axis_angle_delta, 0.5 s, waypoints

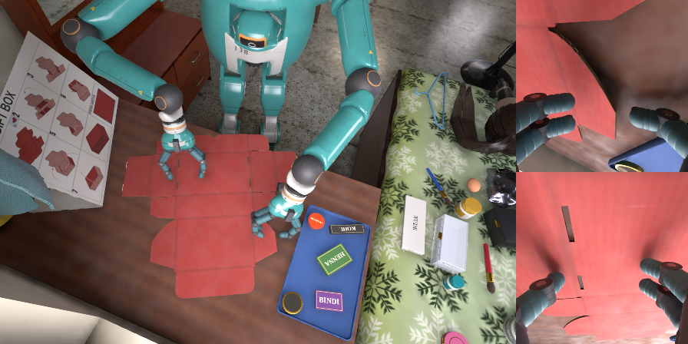R 527 -190 22, 42 11 -90, -16 99 5, 76, tips 0 -47 146, 12 46 146, -12 46 146. L 705 67 18, 39 -28 -88, 0 95 -30, 48, tips 0 33 130, 12 -32 131, -12 -32 131. Base. Camera 966 -8 796, -51 4 -86, -3 100 6

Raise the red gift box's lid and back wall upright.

right position: -0.4 -0.1 -1.7; rotation: -0.45 0.89 -0.03 0.8; gripper: 7.6; thumb: 0.0 0.0 0.0; index: 0.0 0.1 0.1; middle: 0.0 0.0 0.0
left position: 0.0 0.0 -0.2; rotation: 0.19 0.98 -0.01 0.1; gripper: 4.8; index: 0.0 0.0 0.0; middle: 0.0 0.0 0.0
base: 0.0 0.0 0.0
